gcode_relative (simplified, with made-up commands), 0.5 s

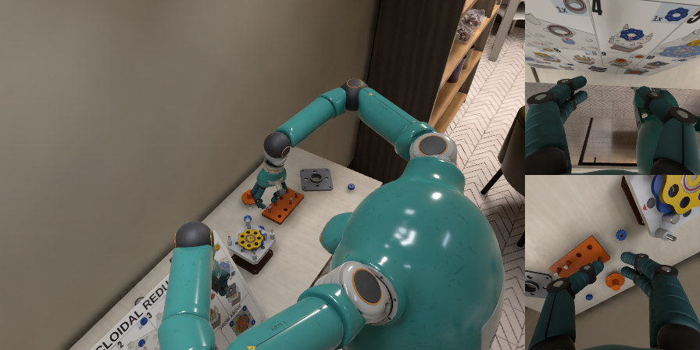R 441 -93 121, 13 3 -99, 51 85 9, 24, tips 0 -21 146, 12 20 147, -12 20 147. L 313 322 218, -1 0 -100, 0 -100 0, 73, tips 0 46 146, 12 -44 147, -12 -45 147. Base. Camera -83 642 1082, 43 -59 -69, -82 -58 -2

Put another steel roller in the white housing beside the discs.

T1 G91 G1 X22.7 Y-42.3 Z-30.1 A-1.1 B0.6 C-26.3 S24.2
T2 G91 G1 X0.0 Y0.0 Z0.0 A0.0 B0.0 C0.0 S73.0
